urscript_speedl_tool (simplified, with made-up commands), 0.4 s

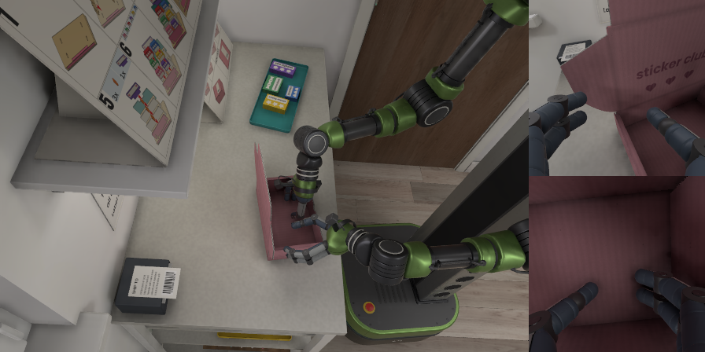R 151 1002 563, -14 99 0, -14 -2 99, 40, tips 0 -29 146, 12 28 146, -12 28 147. L 132 873 397, -88 45 14, 24 18 95, 65, tips 0 41 145, 12 -40 146, -12 -40 147. Base. Camera 1823, 6 83 55, 100 -7 0

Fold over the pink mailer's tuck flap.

right: speedl(in_tool([0.000, 0.000, 0.000, 0.00, 0.00, 0.00]), a=5)
right: rq_move(149)
right: set_thumb([0.000, 0.000, 0.000])
right: set_index([0.000, 0.000, 0.000])
right: set_middle([0.000, 0.000, 0.000])
left: speedl(in_tool([0.068, -0.027, -0.027, -0.25, 0.43, 0.47]), a=5)
left: rq_move(124)
left: set_thumb([0.000, 0.000, 0.000])
left: set_index([0.000, 0.000, 0.000])
left: set_middle([0.000, 0.000, 0.000])
set_base([0.000, 0.000, 0.000])
